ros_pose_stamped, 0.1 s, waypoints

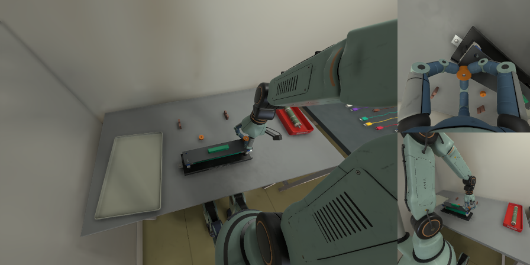R 295 -84 79, 1 0 -100, -10 100 0, 20, tips 0 -18 131, 16 8 131, -15 10 131. Base. Head -14 56. Camera 51 193 591, 54 -14 -83, -24 -97 0
pose: {position: {x: 0.2950, y: -0.0837, z: 0.0793}, orientation: {x: -0.050, y: 0.999, z: 0.002, w: 0.003}}
gripper: {position: 0.0197}
thumb: {thumb_x: 0.0000, thumb_y: -0.0179, thumb_z: 0.1310}
index: {index_x: 0.0156, index_y: 0.0075, index_z: 0.1314}
middle: {middle_x: -0.0154, middle_y: 0.0098, middle_z: 0.1312}
base: {forward: 0.0000, left: 0.0000, turn_left: 0.000}
head: {pan: -0.245, tilt: 0.978}

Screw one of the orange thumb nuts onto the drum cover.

pose: {position: {x: 0.2956, y: -0.0844, z: 0.0800}, orientation: {x: 0.272, y: 0.962, z: 0.002, w: 0.000}}
gripper: {position: 0.0058}
thumb: {thumb_x: 0.0000, thumb_y: -0.0060, thumb_z: 0.1239}
index: {index_x: -0.0024, index_y: -0.0004, index_z: 0.1184}
middle: {middle_x: 0.0005, middle_y: -0.0012, middle_z: 0.1182}
base: {forward: 0.0005, left: -0.0001, turn_left: 0.000}
head: {pan: -0.241, tilt: 0.967}
